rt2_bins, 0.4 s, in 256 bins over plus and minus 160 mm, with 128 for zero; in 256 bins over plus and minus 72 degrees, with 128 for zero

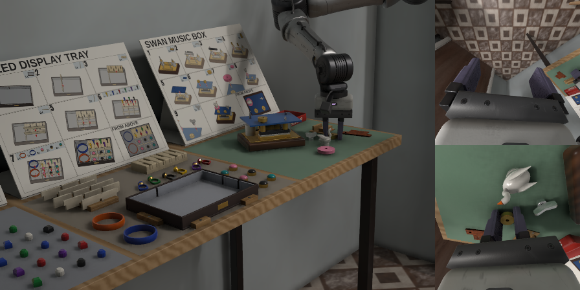R 375 -479 14, 0 0 -100, -3 -100 0, 24. L 497 -47 232, 0 0 -100, 0 -100 0, 94. Base. Camera 1998 -544 479, -95 -14 -29, -14 99 -3

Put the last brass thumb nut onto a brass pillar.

0 134 119 159 128 128 155 255 128 128 128 128 128 128 0 128 128 128
